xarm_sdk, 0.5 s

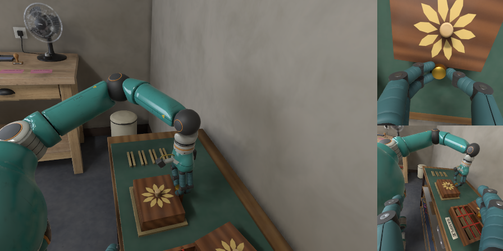R 243 -206 1121, 36 88 -29, 92 -28 28, 126, tips 0 -75 146, 12 74 147, -12 74 147. L 524 86 936, -1 0 -100, -12 99 0, 18, tips 0 18 145, 12 -17 147, -12 -17 146. Base. Camera 311 -433 1481, 34 80 -50, 94 -33 11
right.set_servo_cartesian([243.5, -206.5, 1121.5, 135.7, -66.0, 114.5])
right.set_gripper_position(850)
right.move_thumb(0.0, -74.9, 145.6)
right.move_index(11.5, 73.6, 146.7)
right.move_middle(-11.5, 73.6, 146.7)
left.set_servo_cartesian([523.8, 85.5, 936.5, 179.7, -0.3, -173.1])
left.set_gripper_position(123)
left.move_thumb(0.0, 18.0, 145.2)
left.move_index(11.5, -17.1, 146.9)
left.move_middle(-11.5, -17.5, 146.3)
base.move(0.0, 0.0, 0.0)

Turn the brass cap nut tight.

right.set_servo_cartesian([243.4, -206.6, 1121.5, 135.7, -66.0, 114.5])
left.set_servo_cartesian([523.8, 85.5, 937.0, 179.7, -0.3, -196.3])
left.set_gripper_position(11)
left.move_thumb(0.0, 3.2, 139.0)
left.move_index(11.5, -3.5, 142.0)
left.move_middle(-11.5, -6.3, 143.1)
